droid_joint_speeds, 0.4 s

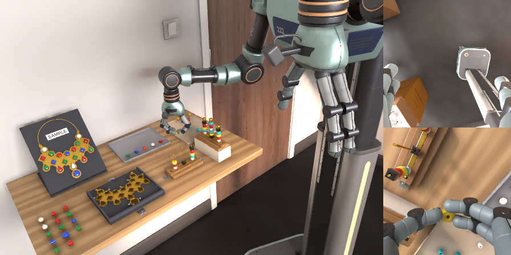R joints 0 16 99 16 -99 37, 419 -320 104, 0 0 -100, 82 -57 0, 6, tips 0 -14 129, 12 4 129, -12 14 131. L joints 16 99 129 -73 97 -52, 349 384 496, 0 0 -100, 0 -100 0, 126, tips 0 75 145, 12 -74 147, -12 -74 147. Torso joints 896. Base. Camera 630 745 739, -22 -84 -49, -95 29 -8

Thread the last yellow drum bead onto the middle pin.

[0.04, -0.69, 0.04, -0.71, -0.10, 0.03, 1.00, 0.000, 0.000, 0.000, 0.000, 0.000, 0.000, 0.000, 0.000, 0.000, -0.02, 0.04, 0.00, 0.02, -0.04, -0.01, 0.00, 0.000, 0.000, 0.000, 0.000, 0.000, 0.000, 0.000, 0.000, 0.000, 0.000, 0.000, 0.000, 0.000]
